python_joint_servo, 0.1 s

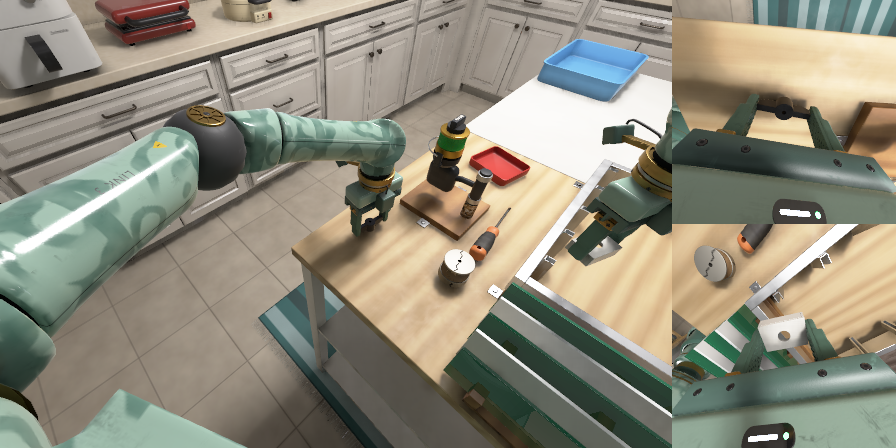R joints 103 44 -97 91 126 -104 40, 531 -247 180, 1 0 -100, 64 -77 0, 55. L joints 89 10 -107 52 118 -83 121, 596 103 29, 1 0 -100, 81 -59 1, 67. Torso joints 327. Base. Camera 145 25 540, 62 22 -75, 33 -94 0
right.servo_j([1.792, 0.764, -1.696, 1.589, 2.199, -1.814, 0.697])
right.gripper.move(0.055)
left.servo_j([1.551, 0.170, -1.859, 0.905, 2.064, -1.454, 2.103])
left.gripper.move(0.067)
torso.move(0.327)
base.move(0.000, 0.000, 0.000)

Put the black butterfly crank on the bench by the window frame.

right.servo_j([1.794, 0.764, -1.696, 1.591, 2.200, -1.816, 0.699])
right.gripper.move(0.045)
left.servo_j([1.627, 0.254, -1.908, 1.122, 2.073, -1.438, 2.191])
left.gripper.move(0.057)
